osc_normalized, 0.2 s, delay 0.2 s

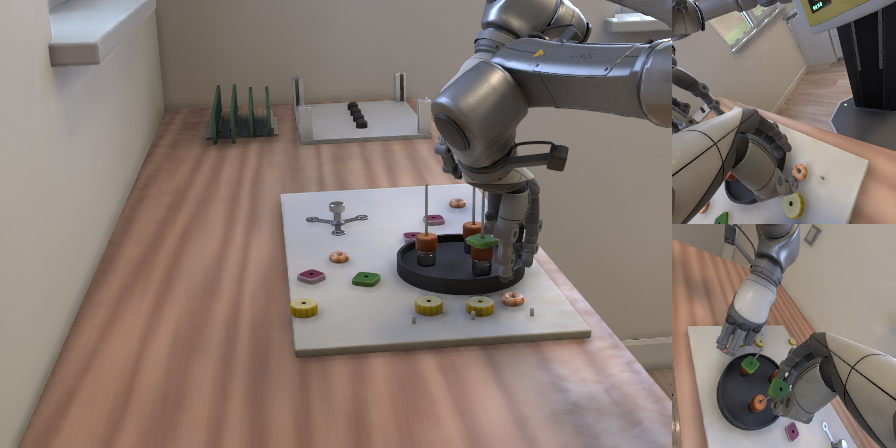R 558 -80 144, 0 0 -100, 80 61 0, 26, tips 15 28 134, 26 70 135, 6 70 135, -11 47 60. L 542 72 66, 0 0 -100, 50 87 0, 36, tips 14 -25 134, 26 -77 135, 7 -77 135, -11 -43 71. Base. Camera 824 1085 473, -7 -94 -32, -100 8 -3

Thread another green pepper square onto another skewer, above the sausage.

[0.000, -0.004, 0.010, 0.000, 0.000, 0.000, 0.42, -0.001, -0.033, 0.002, -0.001, 0.014, 0.000, 0.000, 0.013, 0.000, 0.000, 0.000, 0.000, 0.000, 0.000, 0.000, 0.000, 0.000, 0.000, 0.31, 0.000, 0.000, 0.000, 0.000, 0.000, 0.000, 0.000, 0.000, 0.000, 0.000, 0.000, 0.000, 0.000, 0.000, 0.000]
